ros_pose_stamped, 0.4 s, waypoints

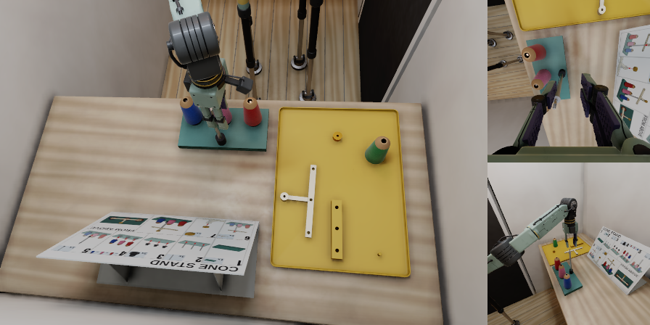R 763 -213 248, 0 -1 -100, 96 -29 0, 40. Base. Camera 1160 -118 938, -36 -7 -93, 8 99 -11
pose: {position: {x: 0.7628, y: -0.2133, z: 0.2480}, orientation: {x: 0.802, y: 0.597, z: -0.002, w: 0.003}}
gripper: {position: 0.0396}
base: {forward: 0.0000, left: 0.0000, turn_left: 0.000}

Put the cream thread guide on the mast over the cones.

pose: {position: {x: 0.7861, y: -0.1934, z: 0.2237}, orientation: {x: 0.601, y: 0.799, z: -0.002, w: 0.002}}
